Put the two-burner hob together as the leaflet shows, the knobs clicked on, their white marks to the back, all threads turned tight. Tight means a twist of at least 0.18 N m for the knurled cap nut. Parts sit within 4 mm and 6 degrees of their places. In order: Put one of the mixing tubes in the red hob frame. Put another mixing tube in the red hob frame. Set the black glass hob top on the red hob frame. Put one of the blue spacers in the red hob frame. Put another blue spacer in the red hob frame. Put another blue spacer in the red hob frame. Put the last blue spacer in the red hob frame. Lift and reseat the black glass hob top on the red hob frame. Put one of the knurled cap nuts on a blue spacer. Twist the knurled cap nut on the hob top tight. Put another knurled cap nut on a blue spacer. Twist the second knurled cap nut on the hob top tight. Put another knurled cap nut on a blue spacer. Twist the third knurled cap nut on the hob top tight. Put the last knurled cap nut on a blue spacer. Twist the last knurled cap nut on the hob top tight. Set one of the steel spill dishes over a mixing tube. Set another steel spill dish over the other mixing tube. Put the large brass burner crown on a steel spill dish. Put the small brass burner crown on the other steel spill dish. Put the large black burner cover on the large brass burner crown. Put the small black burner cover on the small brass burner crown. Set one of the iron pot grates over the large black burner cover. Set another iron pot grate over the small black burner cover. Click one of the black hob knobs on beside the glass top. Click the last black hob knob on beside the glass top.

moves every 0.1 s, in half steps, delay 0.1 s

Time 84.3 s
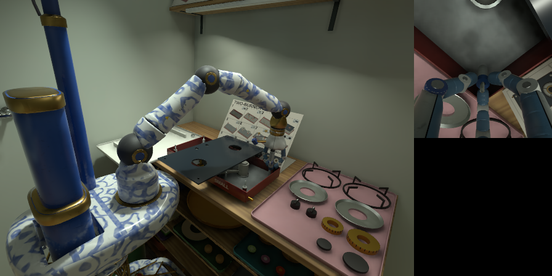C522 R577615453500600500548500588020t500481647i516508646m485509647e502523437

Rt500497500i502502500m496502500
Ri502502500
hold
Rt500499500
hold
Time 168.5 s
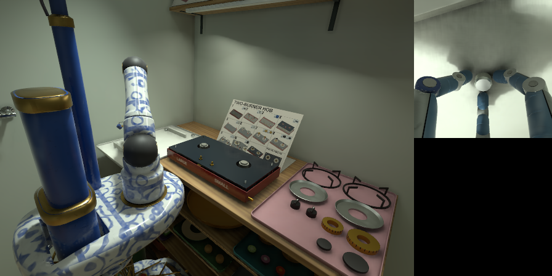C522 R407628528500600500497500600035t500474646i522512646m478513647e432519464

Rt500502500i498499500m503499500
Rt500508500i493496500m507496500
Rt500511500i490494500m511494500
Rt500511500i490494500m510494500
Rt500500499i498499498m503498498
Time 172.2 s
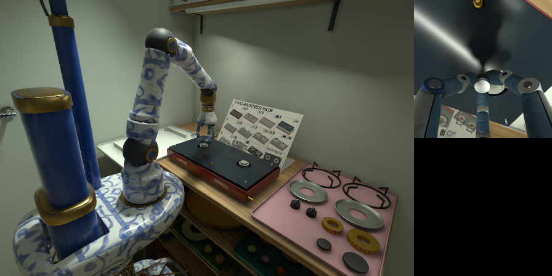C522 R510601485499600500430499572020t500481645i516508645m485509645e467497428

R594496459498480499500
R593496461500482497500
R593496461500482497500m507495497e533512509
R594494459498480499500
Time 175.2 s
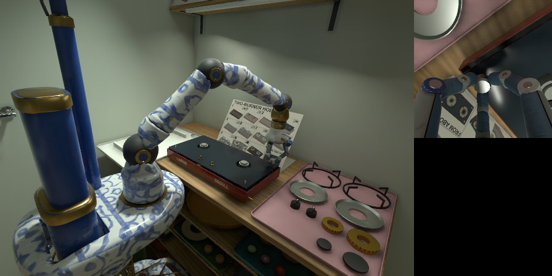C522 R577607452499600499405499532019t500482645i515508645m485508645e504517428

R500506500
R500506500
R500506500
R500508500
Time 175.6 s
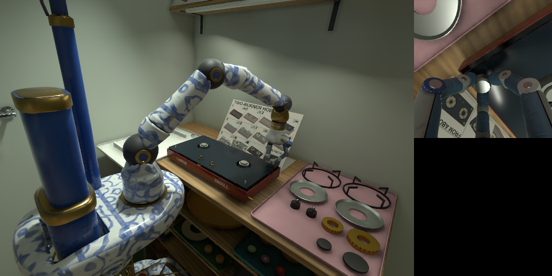C522 R577609452499600499405499532019t500482645i515508645m485508645e505517428

R500508500
R500508500
R500508500
R500500500
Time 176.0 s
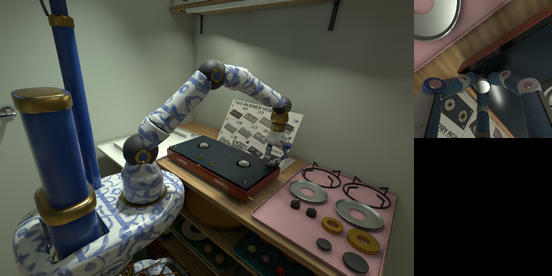C522 R577610452499600499405500532019t500482646i515508645m485508645e505517428

hold
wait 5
Rt500512494i487492493m512492494
R503500500501508498500
R503500500502546497500
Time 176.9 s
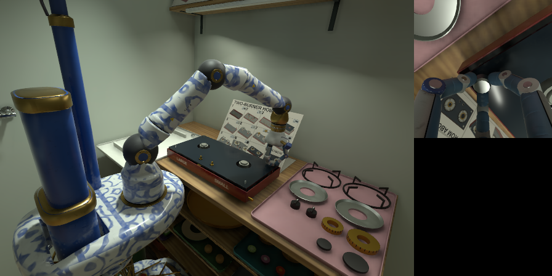C522 R577610452500600499408500539019t500482645i516508645m485509645e505517428

R502500501502586497500
R502500501501604498500
R500500500501606498500
R500500500501606498500
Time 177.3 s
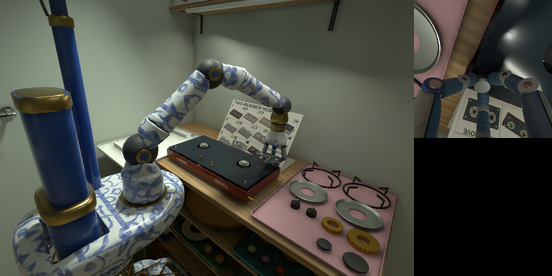C522 R577610453500600500462500593019t500482645i516508645m485509646e503517432

R500500500503606500500
R500500500501606498500
R501500498500606500500i488492494m511491494e493508530
R500500500500606500500
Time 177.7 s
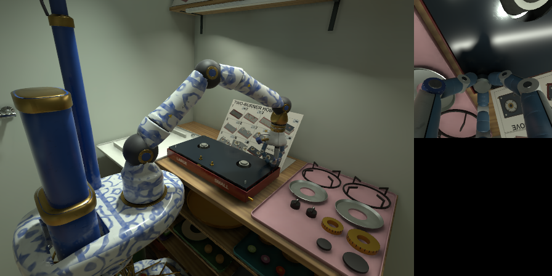C522 R577610453500600500542500591019t500482645i516508645m485509646e502519437

R498500499501606498500
R498500499501606498500
R498500499500606500500
R498500499500606500500
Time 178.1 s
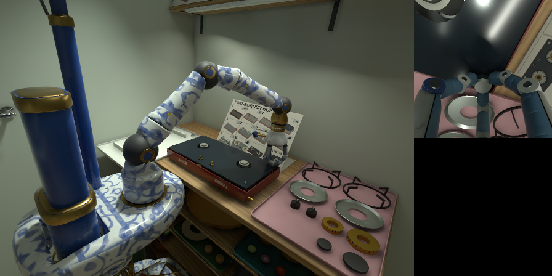C522 R577610453500600500591500541019t500482645i516508645m485509646e501520442

R498498499501606498500e493514527
R498498499501606498500
R497498500500606500500
R497498500502606501500
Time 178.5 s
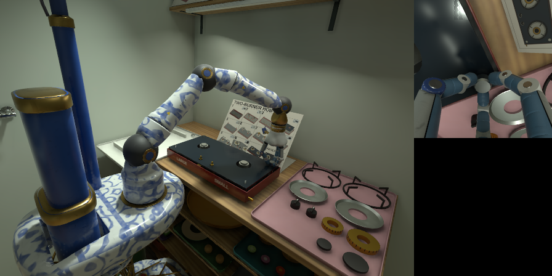C522 R578610452500600500587500451020t500482645i516508646m485509646e499523448

R497498500501606498500t500511495i487493493m510490493
R497498500501606498500
R499498502500606500500e496518526
R499498502500606500500
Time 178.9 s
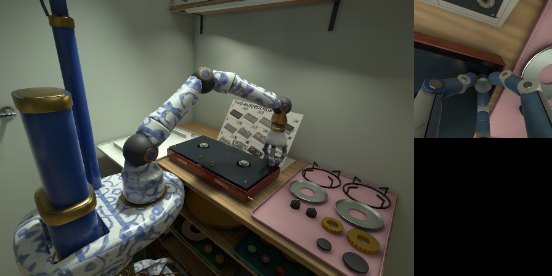C522 R578610452500600500534500406020t500482645i516509646m485509646e498526453

R499498502501606498500
R497498500501606498500
R499498502501606498500e497524525
R499498502501606498500
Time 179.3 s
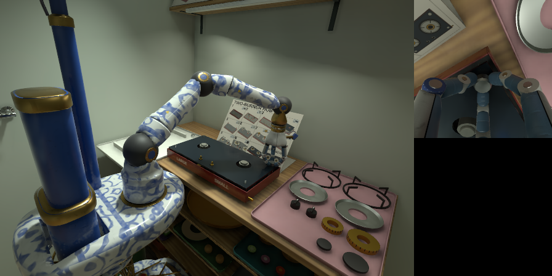C522 R578611452500600500454500411020t500482645i516509646m485509646e497531458

R499498502502598501500t500508496i490494495m508492495
R499498502502560501500t500503499i497498499m503497499
R499498502500520500500t500499500i501500500m499500500
Rt500499500i501501500m499501500
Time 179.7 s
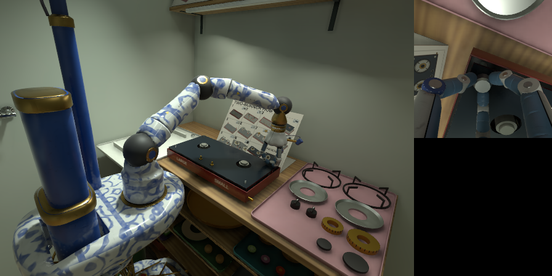C522 R577610452500600500418500442023t500480646i518509646m484510646e497533460

Rt500498500i501501500m498501500
Rt500498500i501501500m498501500
Rt500497500i502502500m497501500
Ri502502499
Rm497501500
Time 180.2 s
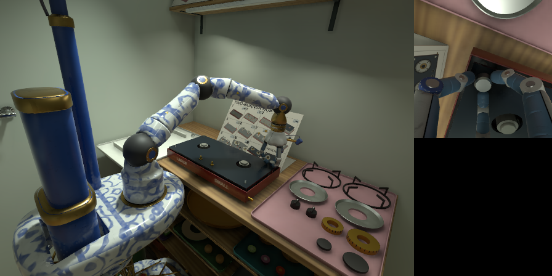C522 R577610453500600500419500442029t500477646i520511646m481511646e497533460

Rt500499500i502501500m497502500
R500500500500492500500t500498501
R500500500500454500500i501501501m498501501
R500498500500414500500i501501501
R500498500500398500500t500499500e502482484
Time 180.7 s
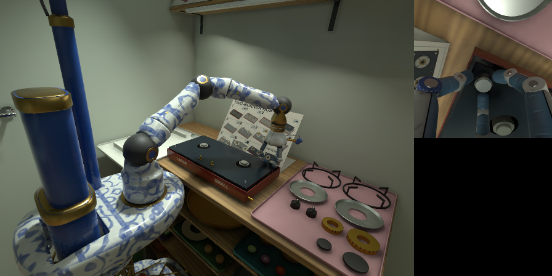C522 R577610453500600500443500418034t500475647i522512646m478513647e497531458

R500500500499394502500
R498500499499392502500
R501500498500394500500
R500500500500394500500
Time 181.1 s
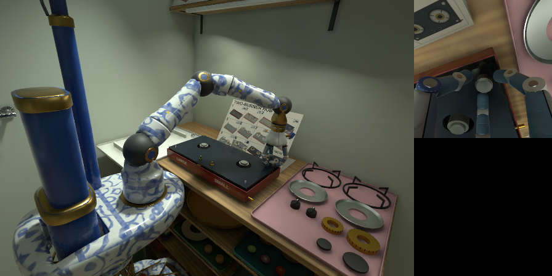C522 R577610453500600500512500401035t500474647i522513647m478513647e498527454

R500498500500394500500e503486482
R500498500499394502500
R500500500499394502500
R501500498500394500500
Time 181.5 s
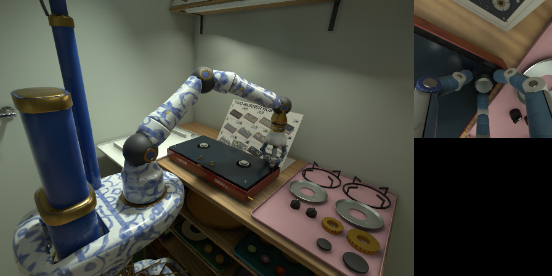C522 R577610453500600500581500441035t500474647i522513647m478513647e499524449

R500500500500394500500
R500500500499394502500
R500498500499394502500
R500500500499394502500
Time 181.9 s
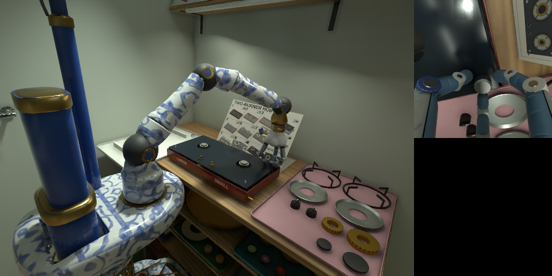C522 R577610453500600500598500519035t500474647i522513647m478513647e500521443

R500500500500394500500e506492482
R500500500500394500500
R498500499499394502500
R500498500499394502500
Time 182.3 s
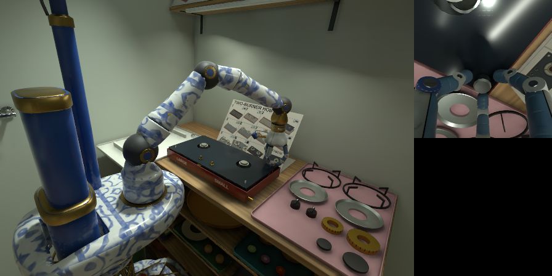C522 R577611452500600500543500590035t500474647i522513647m478513647e502519438

R500498500499394502500
R500500500500394500500
R500500500500394500500
R500500500497394500500
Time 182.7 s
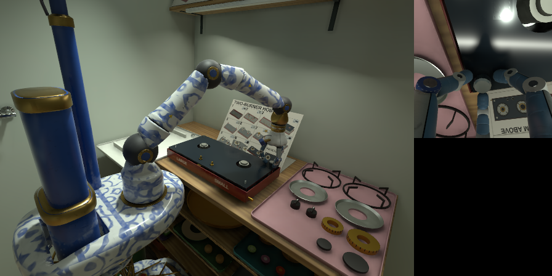C522 R577610453500600500473500596035t500474647i522513647m478513647e504517433

R500500500499394502500e506500485
R500500500499394502500
R500500500500394500500t500503500i497498500m503498500
R500500500500394500500t500508500i492496500m508496500
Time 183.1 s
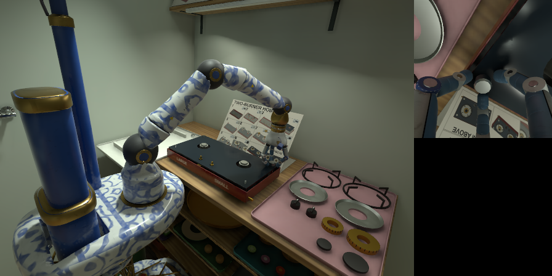C522 R577610453500600500411500546035t500474647i522513647m478513647e505517428

R500500500499402502500t500512500i489494500m511494500
R500500500499440502500t500505500i496498499m503498499
R500500500500480500500t500503498i494496497m505497497
Rt500508494i489492492m512494492
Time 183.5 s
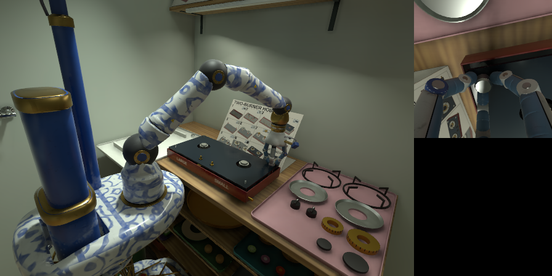C522 R577610452499600500401499490022t500481648i516511648m483509647e506517425

Rt500508495
Ri490493494m511495494
Rt500507497m510495495
hold
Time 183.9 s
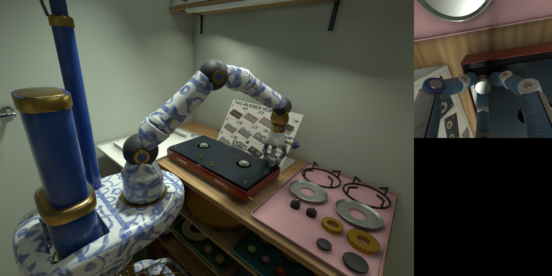C522 R577611452500600500400500490020t500482646i516510646m485509646e506517425

hold
R500496500
hold
R499496502
hold
Rt500508497i490493495
Rt500509496i488492494m512494494
R500496500500524500500t500511495i486490492m514492492
R500496500501568498500
R500496500501598498500i485492492
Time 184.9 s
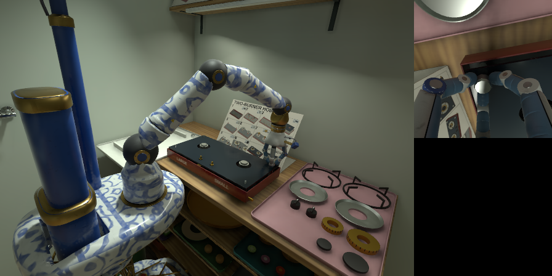C522 R577611453500600500401500515020t500482646i517508646m486509646e506517426

R500496500501606498500
R500496500501606498500
R500496500501606498500e490502527
R500496500500606500500
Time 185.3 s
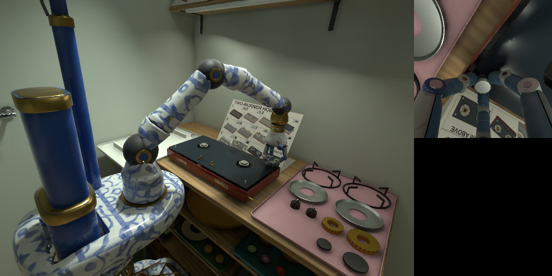C522 R577611453500600500435500576020t500482646i517508646m486509646e504517432

R500494500500606500500
R500494500501606498500i484493492m512491493
R498496499501606498500
R498494499501608498500
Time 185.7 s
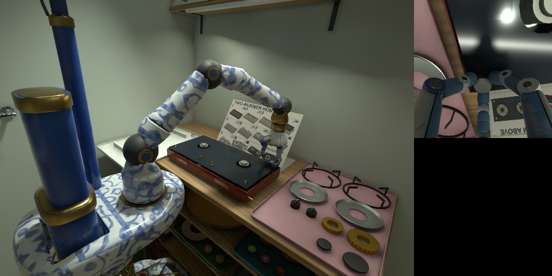C522 R577611453500600500511500599020t500482646i516508646m486509646e502519437

R500494500501606498500e490506527
R499494502501606498500
R499494502501606498500
R498494499501606498500
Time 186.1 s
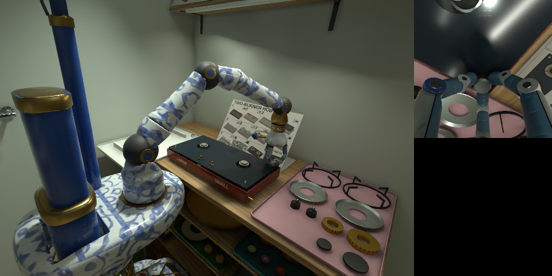C522 R577611453500600500581500559020t500482646i515509646m485508646e501520442

R498494499501606498500
R498494499501606498500
R497494500501606498500e493514527
R497494500500606500500
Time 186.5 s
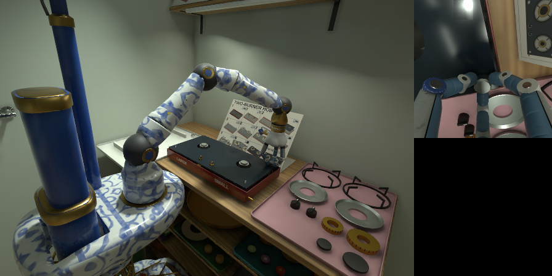C522 R577611453500600500596500471020t500482646i515509646m485509646e499523447

R499494502500606500500
R499494502501606498500m514490492
R497494500501606498500
R497494500501606498500
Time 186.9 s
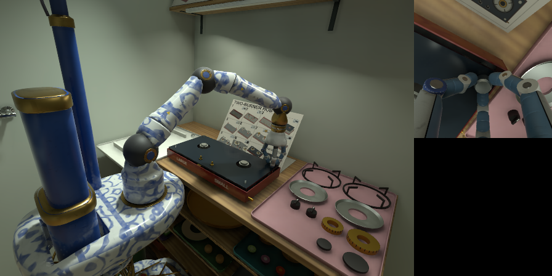C522 R578611453500600500552500415020t500482646i515509646m484509646e498526452

R497494500501606498500e493518527
R497494500500608500500
R499494502500608500500
R499494502501606498500
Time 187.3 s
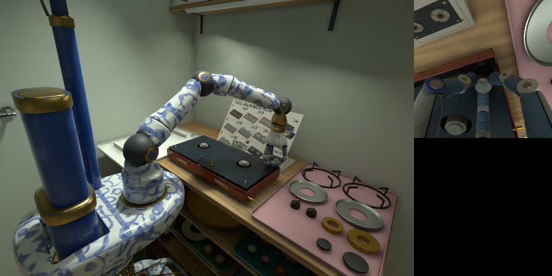C522 R578611452499600500473500404020t500482646i516509647m485509646e497531457

R497494500501606498500
R499494502500580500500t500505498i492496496m507495496
R499494502500538500500t500501500i499500500m499500500
Rt500499500i500501500m499500500
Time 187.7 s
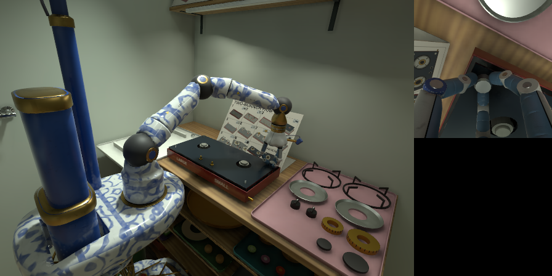C522 R577611453500600500419500442021t500482646i517510647m485510646e497533460

Rt500498500i500501500m498500500
Rt500498499i500501499m498501500
Rt500497500i501501499m497502500
Rt500495500i504502499m495503500
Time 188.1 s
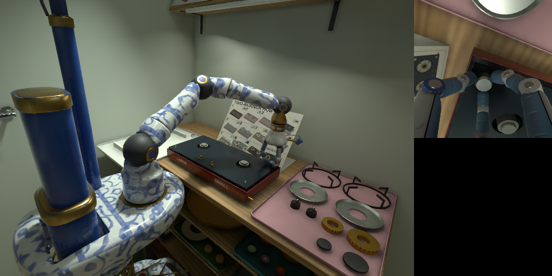C522 R577610453500600500418500442025t500480646i519511647m483510647e497533460

Ri504502499
hold
Ri501500500m498501500
R498500499500476500500
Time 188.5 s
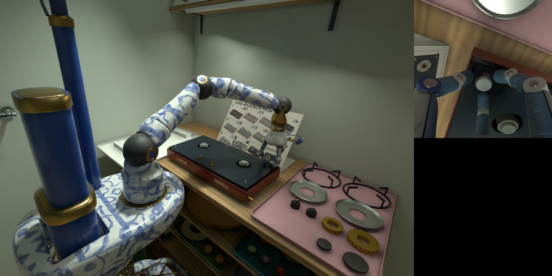C522 R577610453500600500419500442035t500475646i522513646m479513647e497533460

R498500499500432500500e500490493
R501498498499404502500
R501500498499394502500
R500500500500392500500t500499500
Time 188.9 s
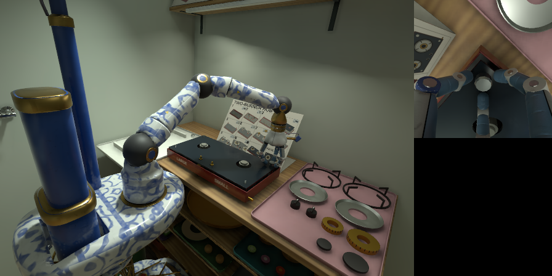C522 R577610453499600500471500404035t500475646i522513646m478513647e498530457

R500498500500394500500
R500498500500394500500e502486484
R500500500499394502500
R499500502499394502500
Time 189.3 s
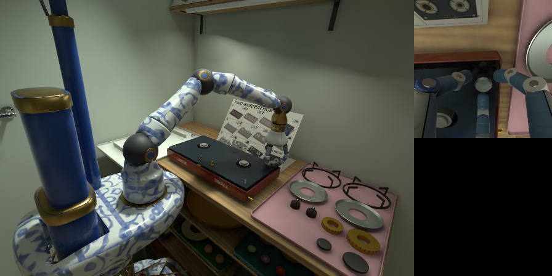C522 R577610452500600500541500409036t500474646i522513646m478513647e498526452

R501500498500394500500
R500498500500394500500
R500498500499394502500
R500500500499394502500
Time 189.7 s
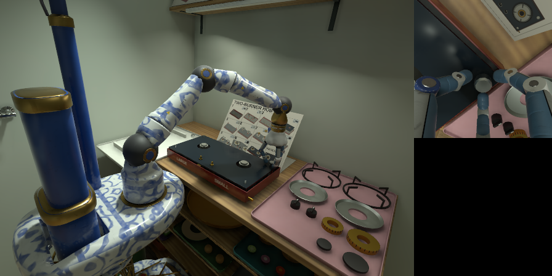C522 R577610453500600500595500468036t500474646i522513646m478513647e499522447

R500500500500394500500
R498500499500394500500e504490481
R500498500499394502500
R500500500499394502500
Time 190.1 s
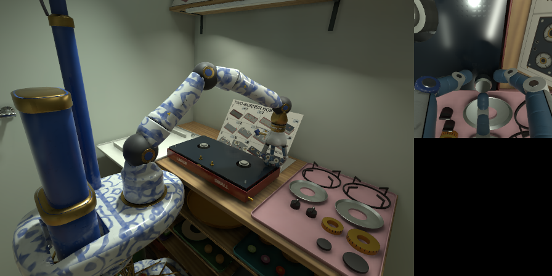C522 R577610453500600500588500548036t500474646i522513646m478513647e501520442

R500500500499394502500
R500498500499394502500
R500498500500394500500
R501500498500396500500
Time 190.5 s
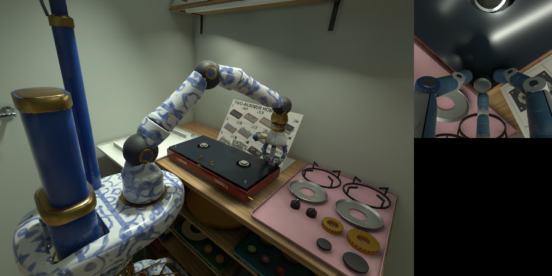C522 R577610453500600500524500597036t500474646i522513646m478513647e502518436

R500500500499394502500
R500500500499394502500e506498485
R500500500499394502500
R500500500500394500500
